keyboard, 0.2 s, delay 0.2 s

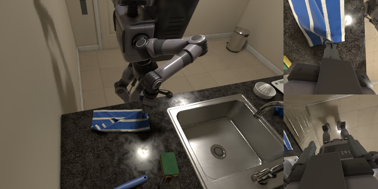R -288 402 985, 0 100 0, -29 0 96, 94. L 81 701 534, -2 100 0, 25 0 97, 2. Camera 1677, 5 74 67, 100 -7 0

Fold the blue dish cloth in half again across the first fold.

L> a3 f8 w19 e1
